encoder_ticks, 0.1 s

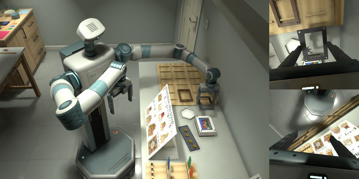R joints 113 22 -82 132 -64 88 -69, 359 -45 337, 0 0 -100, 0 100 0, 128. L joints 65 64 -65 85 79 -92 -27, 602 540 102, -1 0 -100, 71 71 -1, 104. Torso joints 739. Base. Camera 1036 -586 1227, -54 52 -67, 71 71 -3
3329,2302,1110,3550,1322,3047,1258,128,2793,2779,1312,3014,2951,1000,1741,104,739,0,0,2048

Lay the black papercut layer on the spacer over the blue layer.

3329,2302,1110,3550,1322,3046,1258,128,2813,2696,1309,2986,2924,982,1795,100,739,0,0,2048
